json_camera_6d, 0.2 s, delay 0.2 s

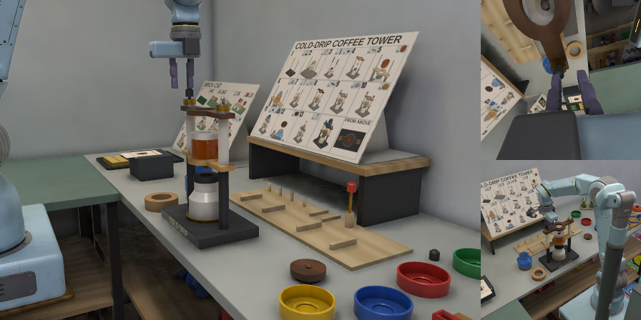R -117 -171 948, 1 98 22, -90 10 -42, 23. Camera 1146, 0 -98 -21
{"arm": {"position": [-0.117, -0.171, 0.948], "rotation": [0.427, 0.194, -0.883, -0.904, 0.099, -0.415], "gripper": 0.023}}

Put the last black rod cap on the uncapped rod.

{"arm": {"position": [-0.075, -0.177, 0.924], "rotation": [0.479, 0.162, -0.863, -0.878, 0.103, -0.468], "gripper": 0.023}}
